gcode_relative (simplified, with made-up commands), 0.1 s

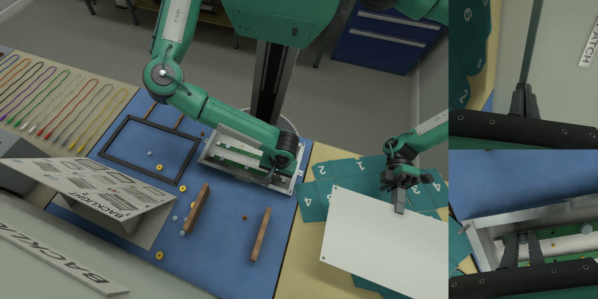R 441 152 786, 0 0 -100, 0 -100 0, 16. L 464 503 896, 100 0 0, 0 1 100, 1. Base. Camera 793 131 1549, -44 -21 -87, -38 93 -3

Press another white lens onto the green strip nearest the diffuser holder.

T1 G91 G1 X0.1 Y0.3 Z0.0 A0.0 B0.0 C0.0 S30.8
T2 G91 G1 X0.0 Y0.0 Z0.0 A0.0 B0.0 C0.0 S0.0
